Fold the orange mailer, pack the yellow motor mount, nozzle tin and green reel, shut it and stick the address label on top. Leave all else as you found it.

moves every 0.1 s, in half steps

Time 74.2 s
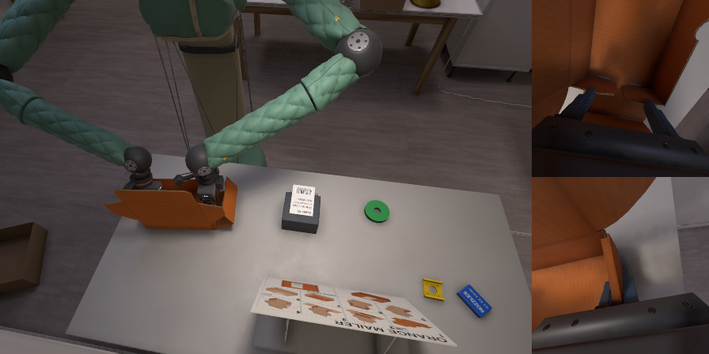C555 R390737379498589455400499503009e284637448 L450720386500600500502500600085e555614434

R502508501 L501442506505486506460
R500506500 L504442508507478510478
L507446510509474511500
R499506502 L517456510512470514500
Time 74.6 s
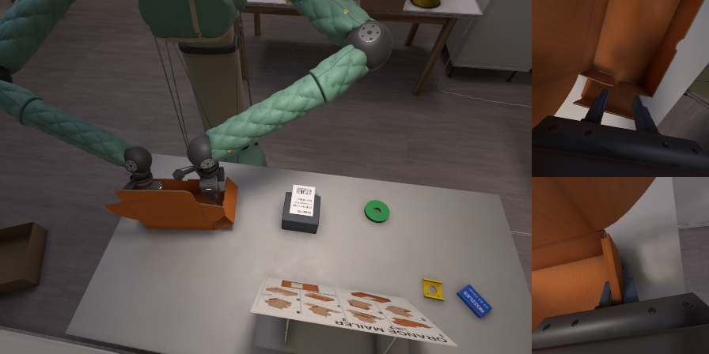C555 R390737379498589455400499503009e284637448 L451708387493600505488494599042e561610437

L522468507511468515500
L529480504511468515500
L530486502512468514500
L529490501514468515500e528508526
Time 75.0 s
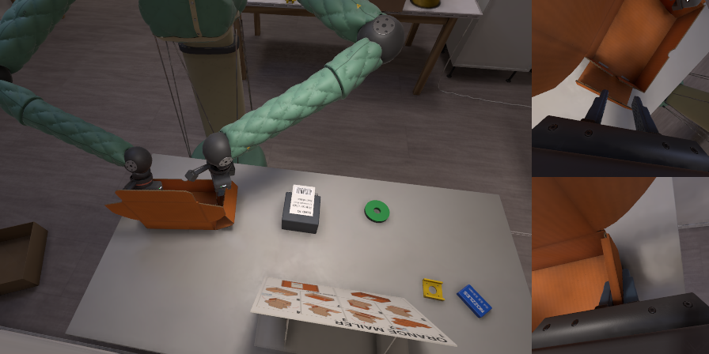C555 R390737379498589455400499503009e284637449 L456703387481598510467484593042e570610444

L529490501514468515500
L529494501512468514500
L529498501511468515500
L527504500511468515500
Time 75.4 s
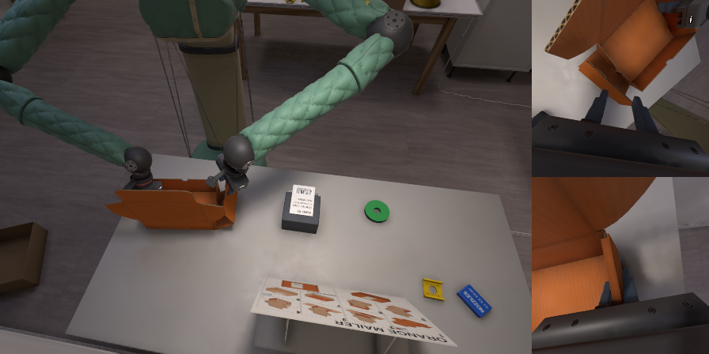C555 R390737379498589455400499502009e284637448 L463702387468594513449471581042e578611452

L526508499512468514500
L524514498512468514500
L522514497511468515500e515520523
L525516496511466515500e513518522
